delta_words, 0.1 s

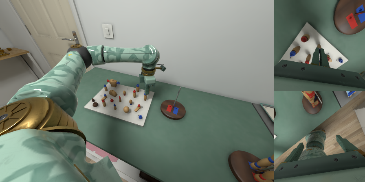R 285 179 -45, 0 100 0, 67 0 -74, 110. L 56 364 426, 0 100 0, 16 0 -99, 5. Base. Head 48 40. Camera 442, 0 64 77, 100 0 0

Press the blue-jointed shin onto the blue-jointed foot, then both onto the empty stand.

R right 0 L left 1 up 2 tipaway 0 close 5 B500500500
